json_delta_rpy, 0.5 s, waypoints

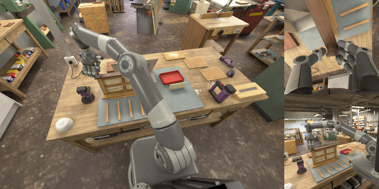R 685 367 299, 0 0 -100, -93 38 0, 39, tips 0 -30 176, 30 26 177, 0 33 179, -30 26 177. Base. Head -11 53. Camera 13 143 846, 59 -11 -80, -19 -98 0

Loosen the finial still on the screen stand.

{"arm": {"position": {"x": -0.9, "y": -0.6, "z": -0.1}, "rotation": {"roll": 0.0, "pitch": 0.0, "yaw": -16.0}, "thumb": {"thumb_x": 0.0, "thumb_y": -2.1, "thumb_z": -0.1}, "index": {"index_x": 0.0, "index_y": 3.7, "index_z": 0.8}, "middle": {"middle_x": 0.0, "middle_y": -2.5, "middle_z": -0.6}, "ring": {"ring_x": 0.0, "ring_y": 3.7, "ring_z": 0.8}}}
